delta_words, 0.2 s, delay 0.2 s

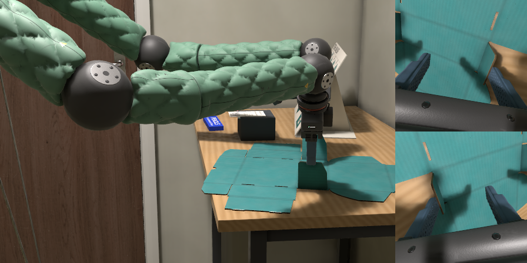R 264 374 1287, 9 92 38, 19 -39 90, 72. L 306 373 1489, -8 92 -38, 20 39 90, 90. Base. Camera 471, 0 25 97, 100 2 0

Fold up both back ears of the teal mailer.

R right 7 down 31 away 30 tipaway 2 close 33 L left 5 down 31 near 30 tipnear 2 tipleft 1 close 54 B500500500
